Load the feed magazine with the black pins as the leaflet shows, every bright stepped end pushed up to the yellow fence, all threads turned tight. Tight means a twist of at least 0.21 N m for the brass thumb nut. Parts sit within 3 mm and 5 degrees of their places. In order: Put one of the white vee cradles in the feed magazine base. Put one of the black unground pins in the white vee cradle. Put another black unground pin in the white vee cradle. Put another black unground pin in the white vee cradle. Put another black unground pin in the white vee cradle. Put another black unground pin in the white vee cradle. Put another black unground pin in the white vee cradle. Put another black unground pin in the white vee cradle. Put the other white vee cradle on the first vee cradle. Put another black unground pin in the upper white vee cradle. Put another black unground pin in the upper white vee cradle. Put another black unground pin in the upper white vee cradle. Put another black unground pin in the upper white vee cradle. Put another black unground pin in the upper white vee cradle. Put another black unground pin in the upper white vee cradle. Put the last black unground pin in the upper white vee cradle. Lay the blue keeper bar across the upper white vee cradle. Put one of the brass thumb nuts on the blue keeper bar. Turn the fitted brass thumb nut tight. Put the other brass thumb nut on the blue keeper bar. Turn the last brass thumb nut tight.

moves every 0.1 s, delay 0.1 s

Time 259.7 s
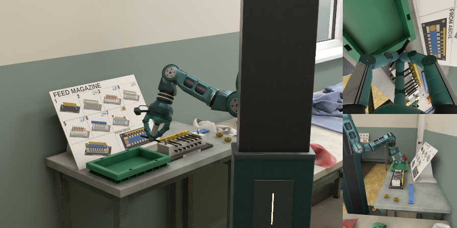C515 R478649727469587538508463593003t500488651i508504650m492505650e555611696

R513496510525462496500
R513498511524461495500
R514499511523461493500
R515500511523461491500
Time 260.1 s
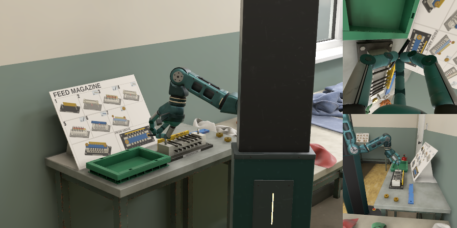C515 R484648731450575544460435565003t500488651i508504650m492505650e562612693

R514500512521461488500
R513500512520462486500
R513500512518463484500
R513500511516464482500
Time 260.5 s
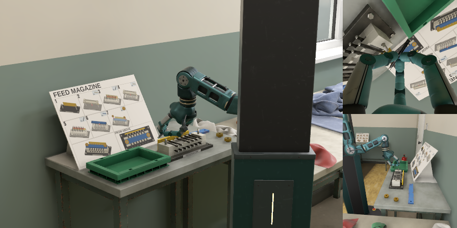C515 R489647736441572535427433513003t500488651i508504650m492505650e567613691

R512499512514466480500
R512499511511468478500
R512499511508471477500
R512499512506475477500
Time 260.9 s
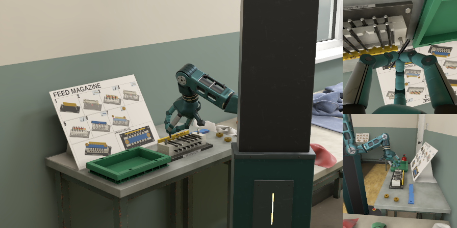C515 R495648740449583522416458465003t500488651i508504650m492505650e565613692

R511500512503479477500
R511502511501482478500
R509507511498485479500
R507512511496487479500
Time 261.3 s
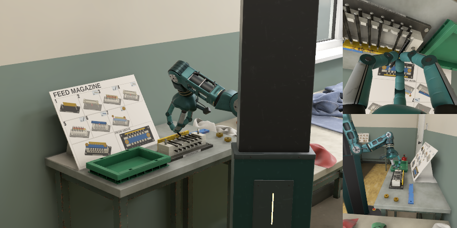C515 R500648745472595513422486440003t500488651i508504650m492505650e558611696

R504517511494490481500
R502520509494493484500
R501519506495496489500
R500515504496497494500
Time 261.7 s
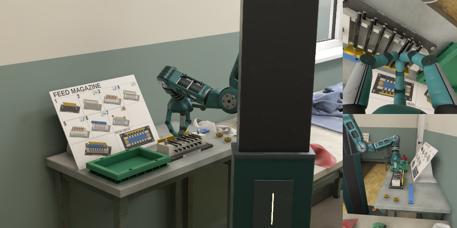C515 R502656749496600503428499430003t500488651i508504650m492505650e549609702

R499510502
R498506502
R498503501500500500500
R498501502
